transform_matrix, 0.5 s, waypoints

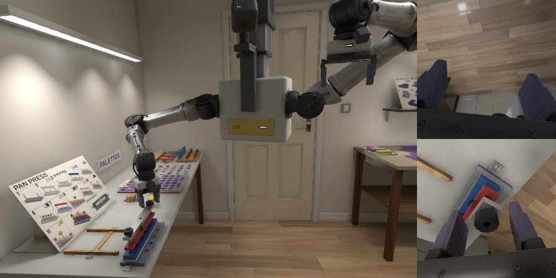R 379 -355 902, 0 0 -100, -91 43 0, 56. L 342 336 1348, 0 0 -100, 0 -100 0, 94. Base. Camera 1069 288 1333, -88 -44 -19, -44 90 -5
right matrix: -0.425 -0.905 0.001 0.379 -0.905 0.425 0.001 -0.355 -0.001 0.000 -1.000 0.902; gripper: 0.056
left matrix: 1.000 0.001 0.000 0.342 0.001 -1.000 0.000 0.336 0.000 0.000 -1.000 1.348; gripper: 0.094
base: 0.000 0.000 0.000

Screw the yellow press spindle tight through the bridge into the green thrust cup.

right matrix: -0.241 -0.970 0.000 0.369 -0.970 0.241 0.001 -0.364 -0.001 0.001 -1.000 0.933
